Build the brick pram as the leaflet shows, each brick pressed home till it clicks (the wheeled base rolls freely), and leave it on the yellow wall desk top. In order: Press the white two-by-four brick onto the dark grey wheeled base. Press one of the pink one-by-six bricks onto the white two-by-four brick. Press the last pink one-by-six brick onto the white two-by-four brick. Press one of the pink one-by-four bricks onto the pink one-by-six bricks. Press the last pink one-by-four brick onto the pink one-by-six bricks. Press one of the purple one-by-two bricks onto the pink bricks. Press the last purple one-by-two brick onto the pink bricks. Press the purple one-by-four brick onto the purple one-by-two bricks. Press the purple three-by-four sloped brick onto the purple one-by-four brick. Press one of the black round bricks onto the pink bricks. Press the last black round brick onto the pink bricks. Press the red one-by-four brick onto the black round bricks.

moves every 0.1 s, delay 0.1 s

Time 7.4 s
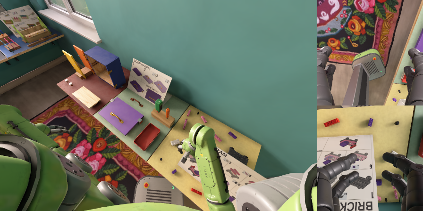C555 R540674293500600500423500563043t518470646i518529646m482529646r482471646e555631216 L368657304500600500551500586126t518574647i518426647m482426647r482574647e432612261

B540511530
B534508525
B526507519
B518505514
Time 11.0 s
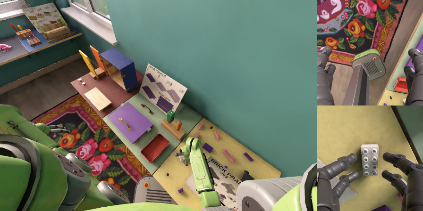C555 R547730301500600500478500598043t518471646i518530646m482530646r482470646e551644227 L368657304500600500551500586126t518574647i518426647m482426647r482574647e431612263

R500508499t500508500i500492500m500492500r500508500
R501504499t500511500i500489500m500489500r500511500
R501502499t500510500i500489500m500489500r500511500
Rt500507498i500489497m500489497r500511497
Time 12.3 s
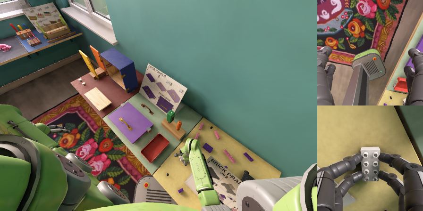C555 R546733301500600500478500598024t518481645i518521646m482521646r482480645e551645228 L368657304500600500551500586126t518574647i518426647m482426647r482574647e431612263

R502478500
R512477506
R524480513500501500500
R538488520500503500500
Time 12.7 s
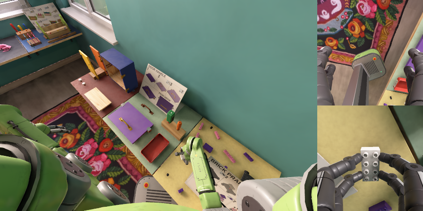C555 R548725302500600500478500598024t518481645i518521646m482521646r482480645e551644227 L368657304500600500551500586126t518574647i518426647m482426647r482574647e431612263

R549495523500505500500
R556500521500507499500
R559502516500509499500
R560502506500512499500
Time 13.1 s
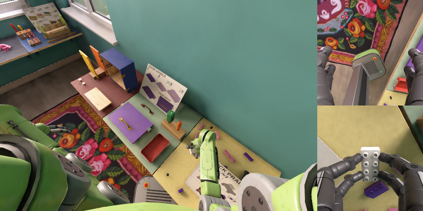C555 R567722310499600500485499599024t518481645i518521646m482521646r482480645e549645236 L368657304500600500551500586126t518574647i518426647m482426647r482574647e431612263

R561500497500515499500
R559499487500517499500
R557498480500519499500
R554498474499520499500
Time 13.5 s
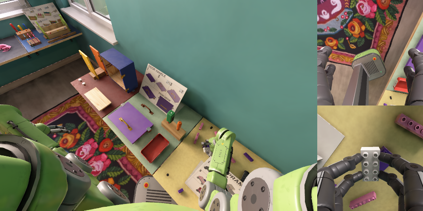C555 R591723310499600501505499600024t518481645i518521646m482521646r482480645e552645245 L368657304500600500551500586126t518574647i518426647m482426647r482574647e430612263

R552498469499521499500
R549498464499521499500
R547498461500520498500
R545497459499520498500
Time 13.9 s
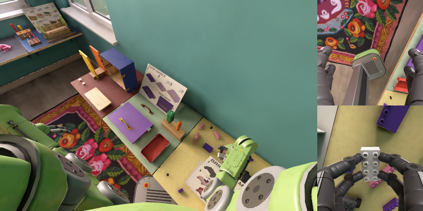C555 R612722297499600501533500594024t518481645i518521646m482521646r482480645e557645247 L368657304500600500551500586126t518574647i518426647m482426647r482574647e430612263

R543497456499519499500
R543496456499518500500
R542495456499516500500
R542493458499513499500
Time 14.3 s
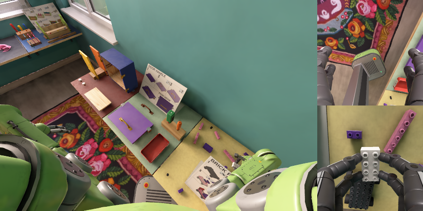C555 R630721280499600501557500582024t518481645i518521646m482521646r482480645e563644247 L368657304500600500551500586126t518574647i518426647m482426647r482574647e430612263

R539494461499510499500
R533499468499507499500
R526505476500505499500
R515510486
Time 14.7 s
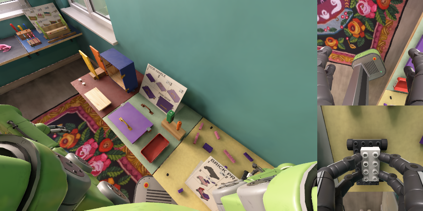C555 R646719264500600500569500573024t518481645i518521646m482521646r482480645e573642247 L367657304500600500551500586126t518574647i518426647m482426647r482574647e430612263

R507511493
R501507498
R500502500
hold
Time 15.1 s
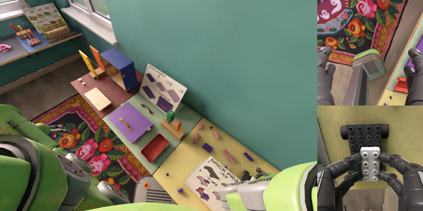C555 R650723261500600501570499571024t518481645i518521646m482521646r482480645e577641246 L367657304500600500551500586126t518574647i518426647m482426647r482574647e430612263

hold
hold
hold
R496501498
R493503497499499501500
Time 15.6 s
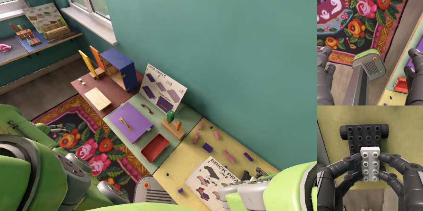C555 R650723261501600500570499571024t518481645i518521646m482521646r482480645e577641246 L367657304500600500551500586126t518574647i518426647m482426647r482574647e430612263

R493503497
R495502498500499500500
hold
hold
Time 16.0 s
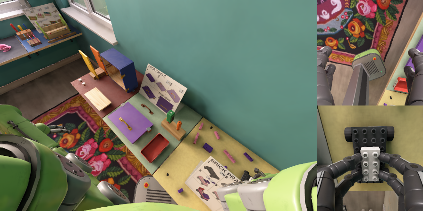C555 R648724260500600500569500572024t518481645i518521646m482521646r482480645e575642246 L367657304500600500551500586126t518574647i518426647m482426647r482574647e430612263

hold
R500501499
R500501500
R500501500
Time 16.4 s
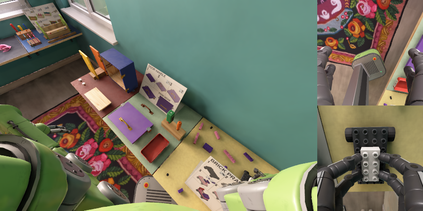C555 R648724260500600500569500572024t518481645i518521646m482521646r482480645e575642246 L367657304500600500551500586126t518574647i518426647m482426647r482574647e430612263

R500501500t500531483i500454469m500455470r500543473
hold
R500502499
R500503499
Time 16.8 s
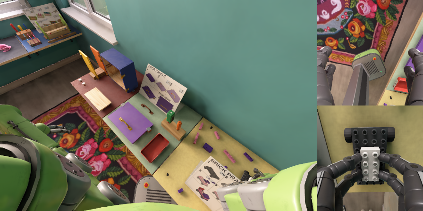C555 R648725260500600500569500572024t518480645i518521646m482520646r482480645e575642246 L368657304500600500551500586126t518574647i518426647m482426647r482574647e430612263

R499504499
R498506499
R498507499
R497509499500499501500
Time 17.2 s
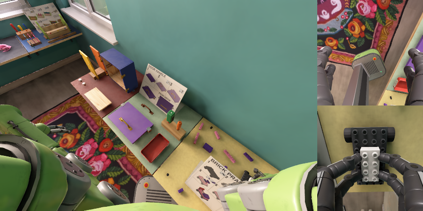C555 R649725260501600500569500572024t518480645i518521645m482520645r482480645e576642246 L368657304500600500551500586126t518574647i518426647m482426647r482574647e431612264

R496510499
R496511499i500455471m500456471
R495513499t500532482i500455472m500456472r500544472
R495515499500500502500
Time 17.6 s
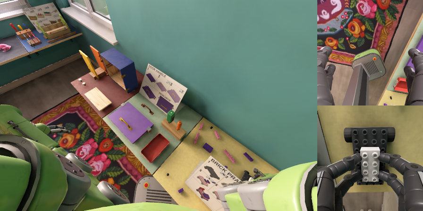C555 R649725260501600500569499572024t519480645i518521645m482520645r482480645e577642246 L368657304500600500551500586126t518574647i518426647m482426647r482574647e431612264

R494516499
hold
hold
hold
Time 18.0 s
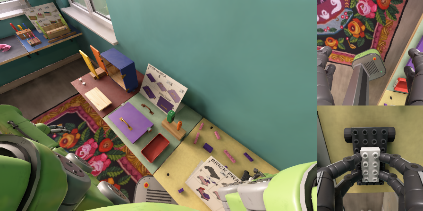C555 R650725260501600501569499572024t519481645i518521645m482520645r482480645e578641247 L368657304500600500551500586126t518574647i518426647m482426647r482574647e432612264

R497508499
R499501499500500501500
R500499499
R500498499
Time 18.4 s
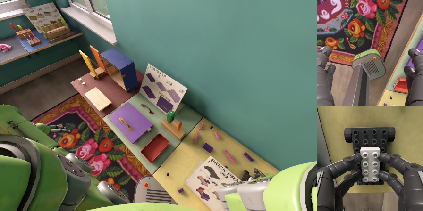C555 R648725260500600501569500572024t519481645i518521645m482520645r482480645e576642246 L368657304500600500551500586126t518574647i518426647m482426647r482574647e431612263

hold
R499497499
hold
hold
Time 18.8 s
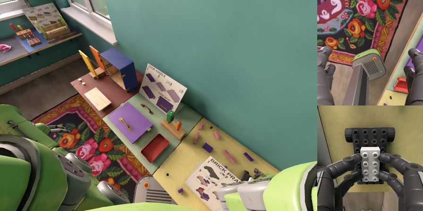C555 R648724260500600501569500572024t519481645i518521645m482520645r482480645e575642246 L368657304500600500551500586126t518574647i518426647m482426647r482574647e430612263

R500501500
R500502500
R500502500
R500502499
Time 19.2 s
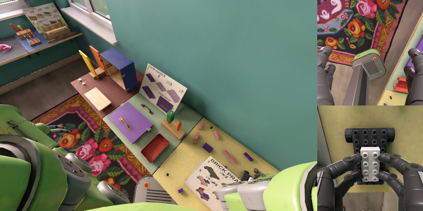C555 R648725260500600501569500572024t519481645i518521645m482520645r482480645e575642246 L367657304500600500551500586126t518574647i518426647m482426647r482574647e430612263

hold
R499501499
R499502499
R499504499
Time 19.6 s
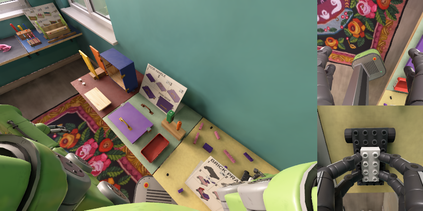C555 R648725260500600501569500572024t519481645i518521645m482521645r482480645e575642246 L368657304500600500551500586126t518574647i518426647m482426647r482574647e430612263

R499505499
R498506499
R497508499
R496509499
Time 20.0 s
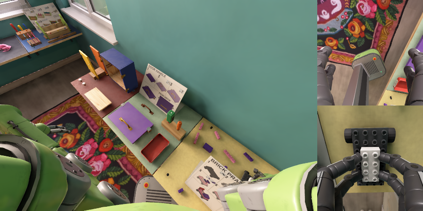C555 R649725260500600501569499572024t519481645i518521645m482520645r482480645e576642246 L368657304500600500551500586126t518574647i518426647m482426647r482574647e431612264

R496511499
R495512499
R495513499499500502500
R495515499
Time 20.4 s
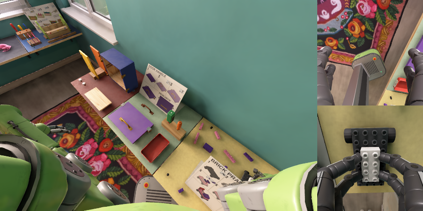C555 R649725260501600501569499572024t519481645i518521645m482521645r482480645e576642246 L368657304500600500551500586126t518574647i518426647m482426647r482574647e431612264

hold
R495512498
hold
hold
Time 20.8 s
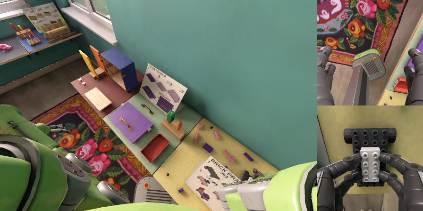C555 R649726260501600500569499572024t519481645i518521645m482521645r482480645e577642246 L368657304500600500551500586126t518574647i518426647m482426647r482574647e431612264

R498506499t500520491i500470486m500470486r500529486
R500501499500500501500t500504499i500494499m500494499r500506499
R500500499t500499500i500500501m500500501r500499500
R500500499t500499500i500501500m500501500
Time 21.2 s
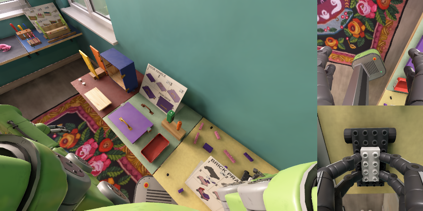C555 R648726260500600500569500572027t519479645i518522646m482522646r482479645e576642246 L368657304500600500551500586126t518574647i518426647m482426647r482574647e430612263

Rt500499500i500501500m500501500r500499500
Rt500499500i500501500m500502500r500499500
R499497500t500498500i500502500m500502500r500498500
R500493500r500499500
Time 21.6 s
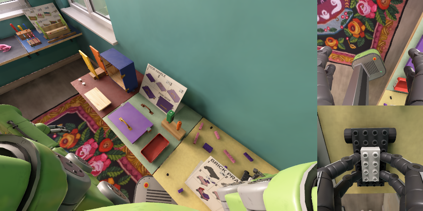C555 R648726260500600500569500572031t519477645i518524646m482524646r482477645e575642246 L368657304500600500551500586126t518574647i518426647m482426647r482574647e430612263

R500486499t500500499
R500480500500499500500t500498500i500503500m500503500r500497500
R497479508500491500500t500491501i500508500m500509500r500490501
R493482518500482500500t500485501i500514500m500514500r500485501
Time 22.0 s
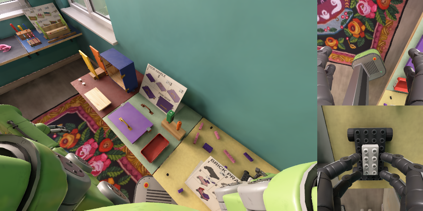C555 R647719260500600500568500573036t519475645i518527646m482527646r482475645e574642246 L367657304500600500551500586126t518574647i518426647m482426647r482574647e430612263

R488491531500474500500t500481501i500517500m500517500r500482501
R486499539500469500500t500481500i500519500m500519500r500481500
R484504543500466500500t500482500i500519500m500519500r500481500
R485504543500466500500t500483500i500518500m500518500r500482500
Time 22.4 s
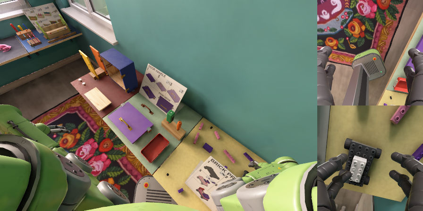C555 R643716274500600500535500594079t519452646i518547647m482547646r482453647e571642248 L368657304500600500551500586126t518574647i518426647m482426647r482574647e430612263

R485503543500466500500
R485502542501466501500
R485502541501468501500
R486503538501471500500
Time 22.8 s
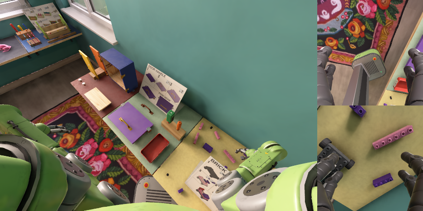C555 R637718292500600499486501599107t519438646i518562647m482561647r482439647e571641253 L368657304500600500551500586126t518574647i518426647m482426647r482574647e430612263

R488506531501475500500
R491507524501480500500
R494509514501486500500
R497508506501491500500
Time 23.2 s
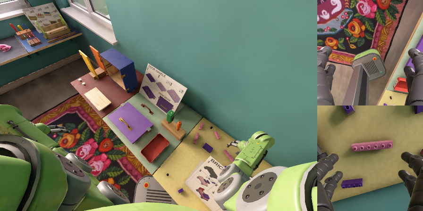C555 R632720305500600499454501589108t519438646i518562647m482562646r482439647e573640259 L368657304500600500551500586126t518574647i518426647m482426647r482574647e430612263

R499505501
hold
R500500499500500500500
hold
hold
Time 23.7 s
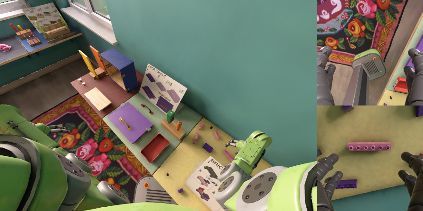C555 R632723306500600500449500586108t519438646i518562647m482562646r482439647e573640260 L367657304500600500551500586126t518574647i518426647m482426647r482574647e430612263

R499505499
R498512497
R497518496500501500500
R497519497
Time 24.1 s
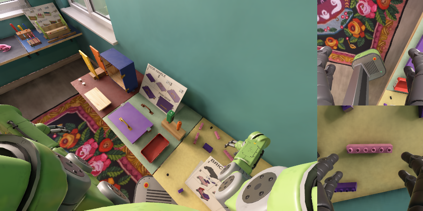C555 R631726305500600499449500586108t519438646i518562647m482562646r482439647e574640260 L368657304500600500551500586126t518574647i518426647m482426647r482574647e430612263

R499517498
R499513499t500504500i500497500m500497500r500502500
R500509499t500510500i500492500m500491500r500508500
R500505499t500513500i500488500m500488500r500511500
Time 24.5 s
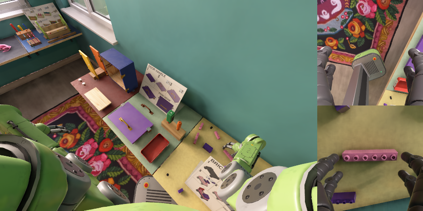C555 R631733305500600499450500587103t519440646i518560647m482560646r482440647e575640261 L367657304500600500551500586126t518574647i518426647m482426647r482574647e430612263

R500502499i500488500m500488500r500511500
Rt500497500i500500501m500488500r500511499
Rt500493500i500501500m500488500r500511500
Rm500488500r500512500
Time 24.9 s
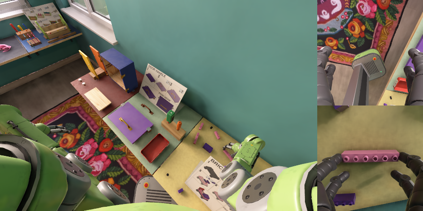C555 R631734305500600499450500586094t519445646i518556647m482545646r482454646e576640261 L368657304500600500551500586126t518574647i518426647m482426647r482574647e430612263

Rm500488500r500512500
Rm500488500r500512500
Rt500505500i500498500m500497500r500504500
Rt500525499i500474499m500481495r500519495
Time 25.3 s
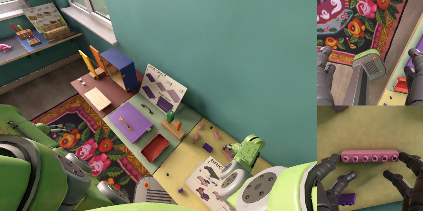C555 R631734305500600500450500586099t519440646i518556646m482531647r482468647e576640261 L367657304500600500551500586126t518574647i518426647m482426647r482574647e430612263

Rt500509500i500497500m500498500r500502500
Rt500508500i500494500m500498500r500502500
R500496499t500522499i500469498m500483495r500517495
R500492499t500537495i500447490m500463482r500538482
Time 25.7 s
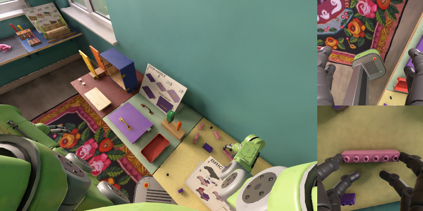C555 R631733305500600500450500586091t519448646i518555646m482524646r482474646e576640261 L368657304500600500551500586126t518574647i518426647m482426647r482574647e430612263

R500484499t500544490i500436482m500459475r500542475
R500478498m500476485r500525485
R505474491500498500500t500546488i500435479m500475485r500525485
R512474481500495500500t500546489i500436481
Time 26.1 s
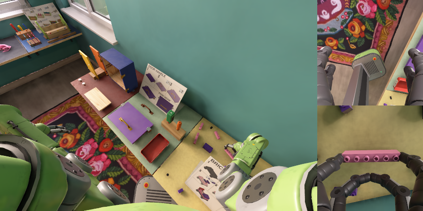C555 R631726304500600500450500586088t519450646i518554646m482505638r482495638e573640259 L367657304500600500551500586126t518574647i518426647m482426647r482574647e430612263

R521478469500493500500
R527484459500492500500
R531488454500491500500
R531489453500491500500
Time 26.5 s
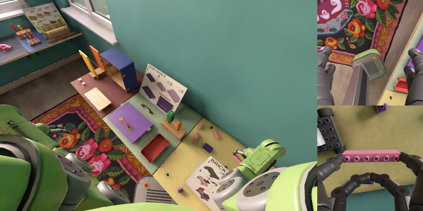C555 R640718291500600501441500581088t519450646i518554646m482504639r482495639e573640255 L368657304500600500551500586126t518574647i518426647m482426647r482574647e430612263

R531487455499491500500
R527488459499492500500
R522496467499493500500
R516505474499495500500
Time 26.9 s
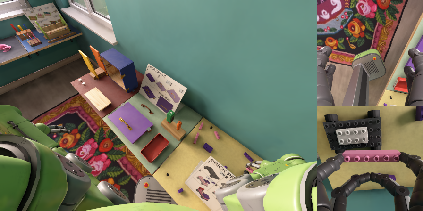C555 R652714273500600501432500573088t519450646i518554646m482504639r482495639e578639251 L367657304500600500551500586126t518574647i518426647m482426647r482574647e430612263

R510510485499497500500
R504510494500498499500
R500507498
hold
